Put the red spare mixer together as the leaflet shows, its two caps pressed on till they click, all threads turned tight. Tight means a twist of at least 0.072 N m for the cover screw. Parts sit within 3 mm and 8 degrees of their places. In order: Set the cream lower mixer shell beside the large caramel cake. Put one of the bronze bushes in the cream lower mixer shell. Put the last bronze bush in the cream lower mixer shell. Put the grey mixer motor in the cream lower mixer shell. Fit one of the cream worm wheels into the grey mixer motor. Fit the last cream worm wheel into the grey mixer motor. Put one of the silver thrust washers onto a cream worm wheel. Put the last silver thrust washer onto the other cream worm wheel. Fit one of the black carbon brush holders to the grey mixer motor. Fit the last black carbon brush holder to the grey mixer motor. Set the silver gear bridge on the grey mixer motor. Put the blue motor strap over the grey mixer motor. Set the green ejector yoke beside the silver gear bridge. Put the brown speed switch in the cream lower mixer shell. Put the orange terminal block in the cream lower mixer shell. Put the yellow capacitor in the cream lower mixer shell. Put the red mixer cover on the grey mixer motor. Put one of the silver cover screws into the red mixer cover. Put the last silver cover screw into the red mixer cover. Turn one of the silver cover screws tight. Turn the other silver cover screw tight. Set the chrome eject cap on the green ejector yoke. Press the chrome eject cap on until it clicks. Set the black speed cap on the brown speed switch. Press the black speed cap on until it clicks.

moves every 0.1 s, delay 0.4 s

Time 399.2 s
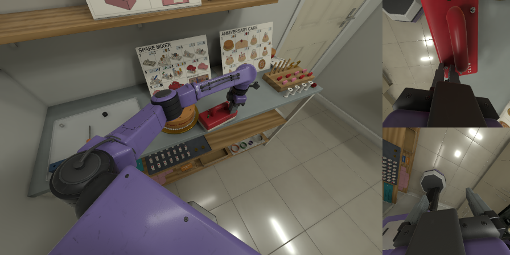C555 R606565254500600500586500448094e619549181 L553638373500600500481500598014e479586334 E531555

L500500500500424500500
L500500500500424500500e501494501
L500499500500425500500
L500500499500425500500e499494501
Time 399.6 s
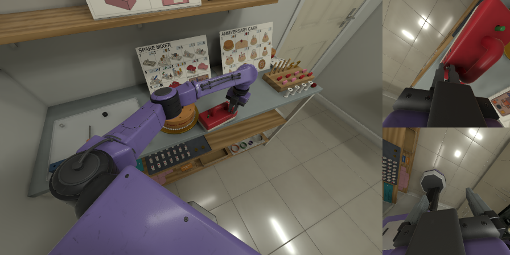C555 R606566254500600500586500448094e619549181 L554637373500600500415500553014e479584334 E531555

L500500500500425500500
L500500500500424500500e499493500
L499500500500424500500
L500500500500424500500e499493500
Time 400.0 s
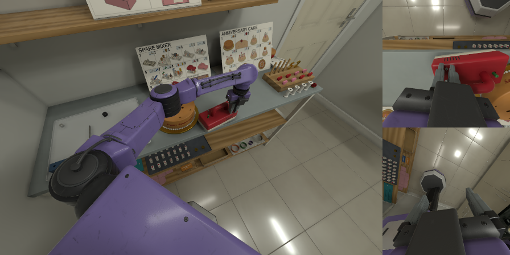C555 R606565254500600500586500448094e619549181 L554637373500600500405500469014e479582335 E531555

L500499500500424500500
L500500500500424500500e501493500
L500499500500424500500
L500500500500425500500e501493500
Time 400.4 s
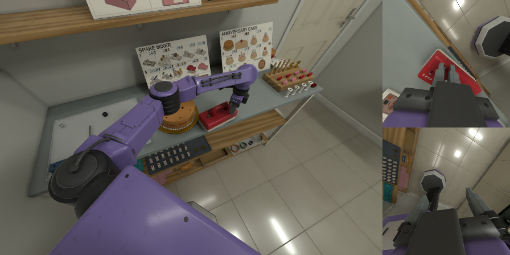C555 R606566254500600500586500448094e619549181 L554638372500600500453500412014e479579335 E531555

L500500500500425499500
L500500500500425499500
L499499500500424500500e499490501
L499499500499424500500
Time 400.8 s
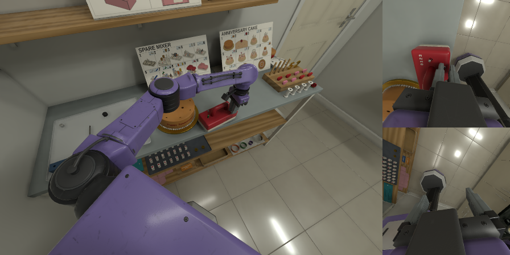C555 R606565254500600500586500448094e619549181 L554637372500600500548500412014e479576335 E531555

L500499500500424500500e502493499
L500500500500424500500
L499500502500424500500
L498501504500428500500e500492498
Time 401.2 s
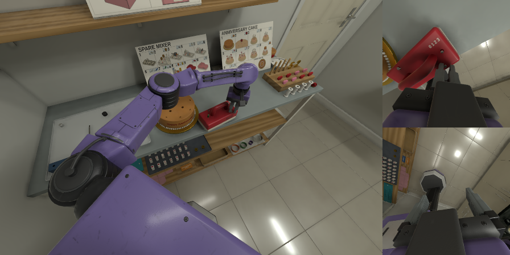C555 R606565254500600500586500448094e619549181 L554637372500600500598500480014e479573336 E531555

L497503504500449500500
L498506502500472500500
L499506501
hold
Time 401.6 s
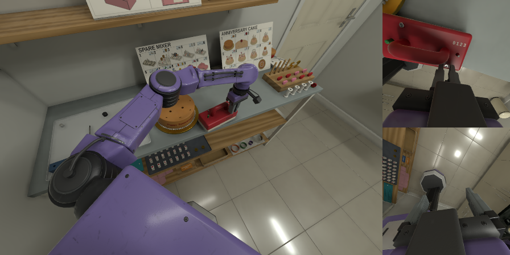C555 R606565254500600500586500448094e619549181 L554637373500600500578500562014e480570335 E531555

hold
hold
hold
L500500500500500500486
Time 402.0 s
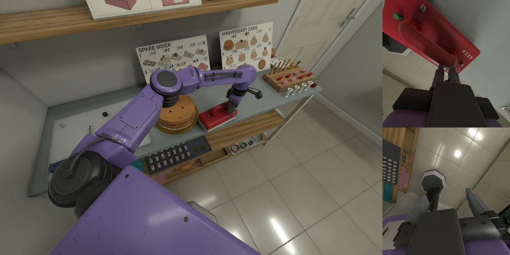C555 R606566254500600500586500449094e619549181 L553639374500600500553500585014e480569335 E531555

hold
hold
hold
L500500500500512500500
L500500500500534500500
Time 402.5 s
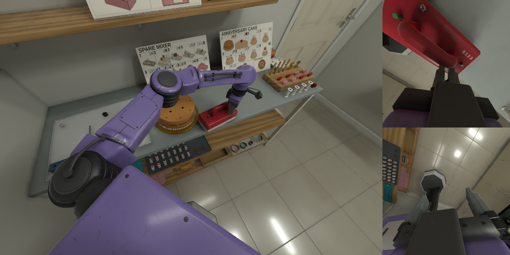C555 R606566254500600500586500448094e619549181 L553639374500600500553500585012e480570335 E531555

L500500500500554499500e497508503
L500500500500565499500
L500500500500568500500
L500500500500569500500e499510500
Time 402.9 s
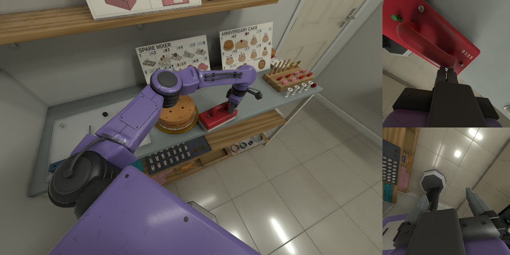C555 R606566254500600500586500448094e620549181 L553639374500600500558500581007e480570335 E531555

L500500500500570500500
L500500500500570500500
L500500500500571500500e499510500
L500500500500570500500
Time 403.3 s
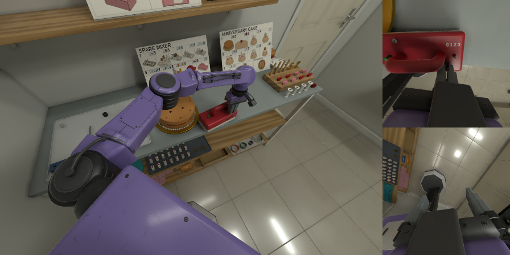C555 R606566254500600500586500449094e620549181 L553640374500600500597500522007e479572335 E531555

L500500500500570500500
L500500500500570500500e500508500
L500500500500570500500
L500500500500570500500e498510499
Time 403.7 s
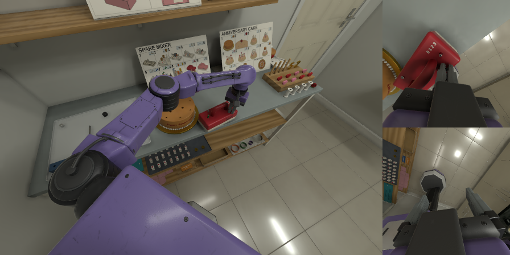C555 R606565254500600500586500448094e619549181 L553639374500600500589500453007e479575336 E531555

L500500500500570500500
L500500500500571500500
L500500500500571500500e501508499
L500500500500570500500
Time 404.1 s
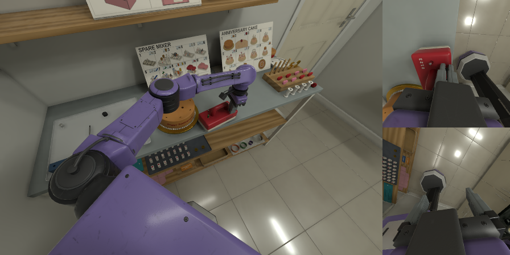C555 R606565254500600500586500448094e619549181 L553639374500600500527500404007e479577336 E531555

L500500500500570500500
L500500500500570500500e501507499
L500500500500570500500
L500500500500570500500e500510498
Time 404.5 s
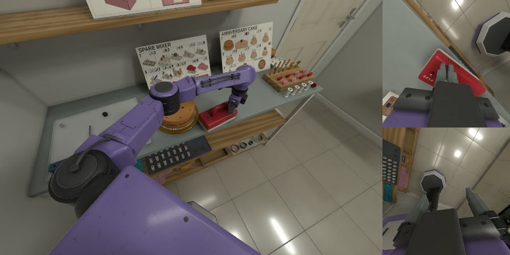C555 R606565254500600500586500448094e619549181 L553639374500600500440500420007e479580335 E531555

L500500500500570500500
L500500500500571500500
L500500500500571500500e500506499
L500500500500570500500
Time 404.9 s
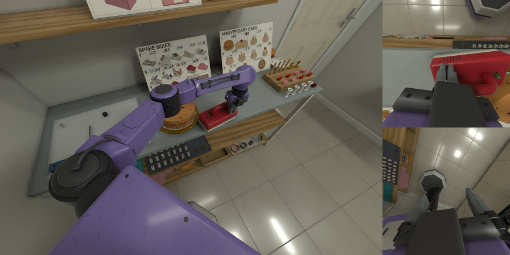C555 R606566254500600500586500448094e619549181 L553639374500600500401500487007e479582335 E531555

L500500500500570500500
L500500500500570500500e501507498
L500500500500558500500
L500500500500537500500
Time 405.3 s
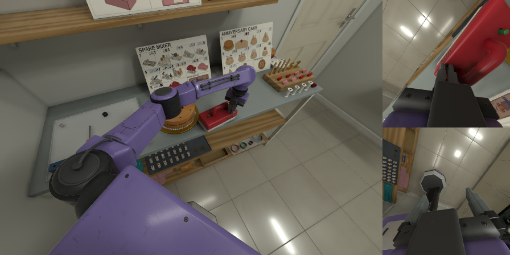C555 R606565254500600500586500448094e619549181 L553639374500600500423500564007e479584335 E531555

hold
hold
hold
hold
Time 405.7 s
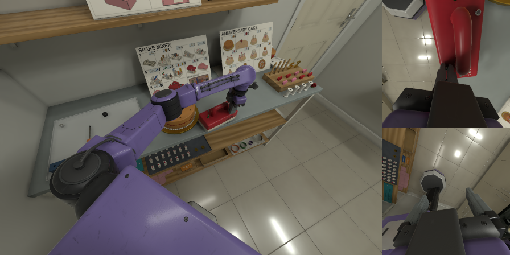C555 R606566254500600500586500448094e620549181 L553639374500600500486500599007e479586334 E531555

L500500500500500500510
L500500500500500500507
hold
hold
hold
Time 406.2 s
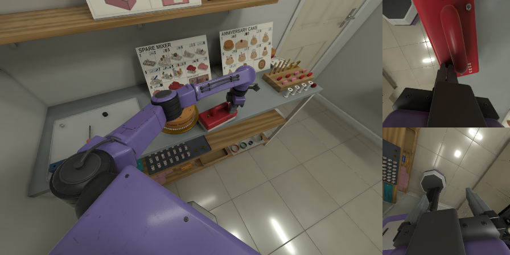C555 R606566254500600500586500448094e620549181 L553640374500600500495500600007e479587334 E531555

L500497500
L500494500500496500500
L501494498500476500500
L502495496500452500500e500496501
L502498496500435500500e500495501
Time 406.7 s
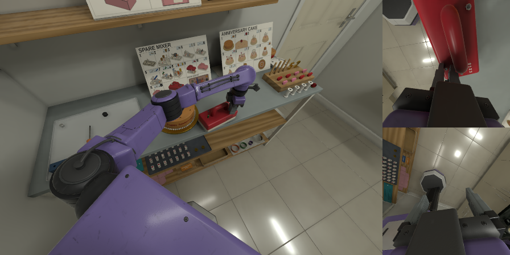C555 R606566254500600500586500448094e619549181 L553640374500600500495500600014e479587334 E531555

L501499497500428500500e500495501
L500499499500425500500
L500500500500424500500e499493501
L500500500500424500500
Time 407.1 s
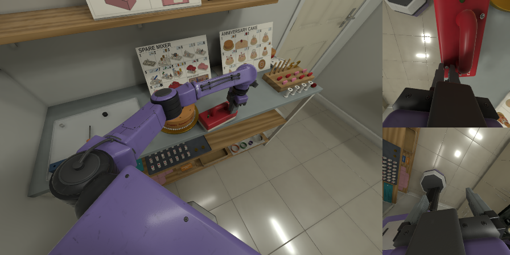C555 R606566254500600500586500448094e619549181 L554638373500600500463500593014e479585334 E531555

L500500500500424500500e500493501
L500499500500425500500
L500500500500425500500e499494500
L499499500500424500500
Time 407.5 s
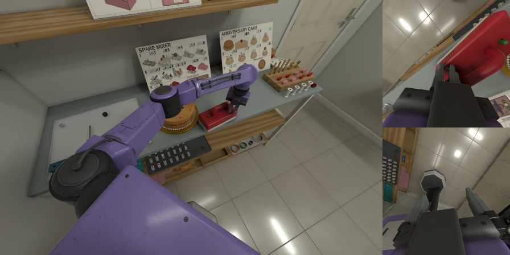C555 R606566254500600500586500448094e619549181 L554638372500600500410500543014e479583335 E531555

L499500500500424500500e500494501
L500500500500424500500
L500500500500424500500e499494500
L500500500500424500500
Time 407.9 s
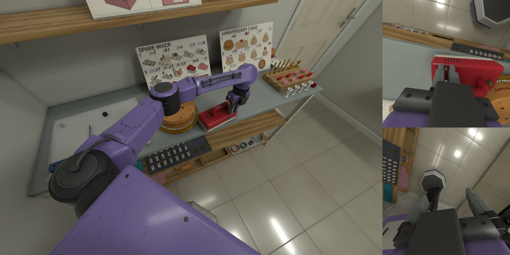C555 R606565254500600500586500448094e619549181 L554637373500600500414500449014e479580335 E531555

L500499500500425500500
L500500500500425500500e500492500
L500500500500425500500
L500500500500424500500e501492500
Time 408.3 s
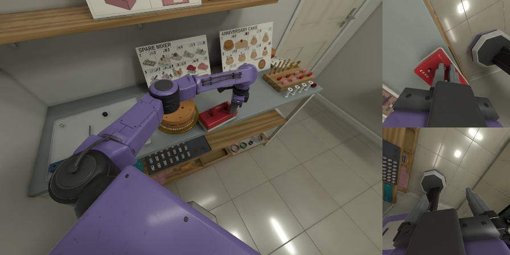C555 R606566254500600500586500448094e619549181 L554638372500600500484500401014e479578335 E531555

L500499500500424500500
L500499500500424500500e501493500
L499500500500424500500
L499500500500424500500
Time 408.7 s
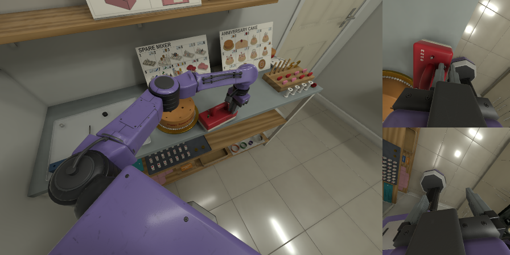C555 R606565254500600500586500448094e619549181 L554637373500600500557500418014e479575336 E531555

L499500500500425500500e500490499
L499500502500425500500
L498500504500429500500
L498503504500448500500e502497499
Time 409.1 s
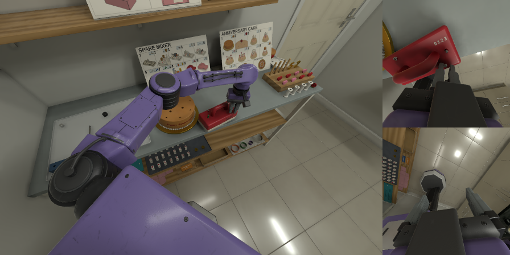C555 R606566254500600500586500448094e619549181 L554638373500600500600500502014e479572335 E531555

L498506502
hold
L500504500
hold
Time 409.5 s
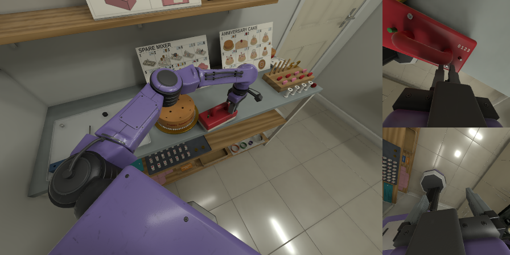C555 R606566254500600500586500448094e620549181 L553638373500600500572500569014e480569335 E531555

L500500500
hold
hold
hold
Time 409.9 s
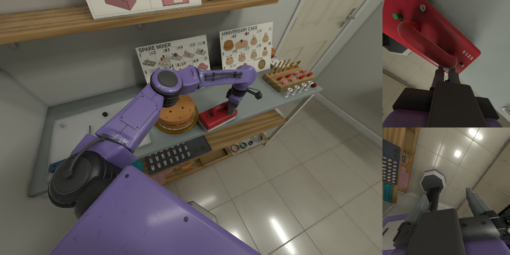C555 R606566254500600500586500448094e620549181 L553640373500600500553500585014e480569335 E531555

L500500500500500500486
hold
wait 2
L500500500500503500500
L500500500500522500500
